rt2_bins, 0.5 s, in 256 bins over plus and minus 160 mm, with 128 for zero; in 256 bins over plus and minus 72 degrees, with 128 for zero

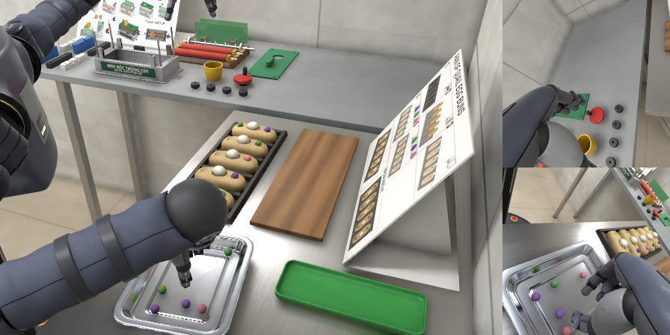R 335 -431 77, 0 0 -100, 1 100 0, 12, tips 15 28 124, 15 66 125, 6 44 74, -10 40 66, -21 39 60. L 500 280 255, 0 0 -100, -100 0 0, 96, tips 15 12 123, 21 -106 124, 4 -106 125, -13 -107 122, -28 -104 102. Camera 291 -941 605, 24 79 -56, 96 -30 -1

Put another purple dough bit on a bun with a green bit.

0 125 123 117 128 128 129 222 128 128 128 128 128 128 128 128 128 128 128 128 128 128 128 128 128 128 128 128 128 0 128 128 128 128 128 128 128 128 128 128 128 128 128 128 128
